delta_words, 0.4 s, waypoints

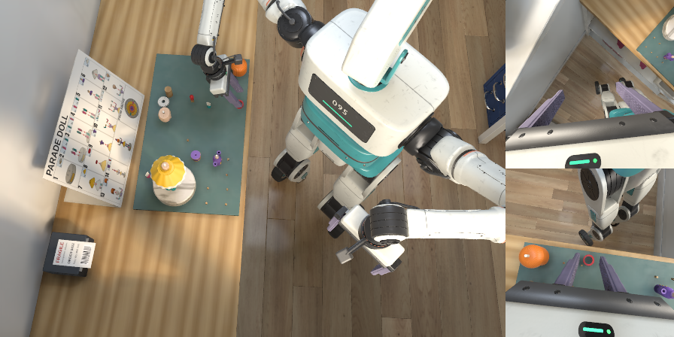R -22 1369 749, 39 92 -3, -6 -1 -100, 48. L 258 1033 172, 0 100 0, -69 0 73, 128. Base. Camera 1436, 2 94 33, 100 -2 0

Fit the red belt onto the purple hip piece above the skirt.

R right 2 down 8 away 1 tipaway 0 L right 0 B500500500
